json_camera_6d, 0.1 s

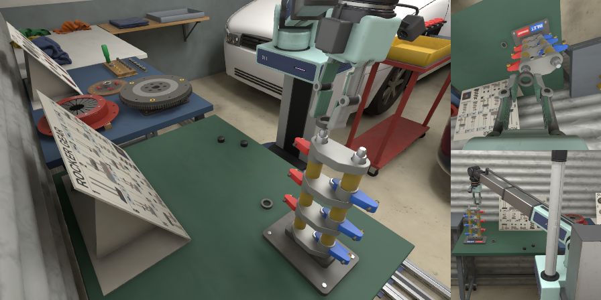R 156 -55 379, -8 82 57, 37 55 -75, 28. Camera 1264, -2 -80 -60
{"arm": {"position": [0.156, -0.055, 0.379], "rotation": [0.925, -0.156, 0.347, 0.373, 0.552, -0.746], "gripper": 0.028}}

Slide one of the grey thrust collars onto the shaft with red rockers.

{"arm": {"position": [0.156, -0.041, 0.390], "rotation": [0.925, -0.156, 0.347, 0.373, 0.553, -0.745], "gripper": 0.000}}
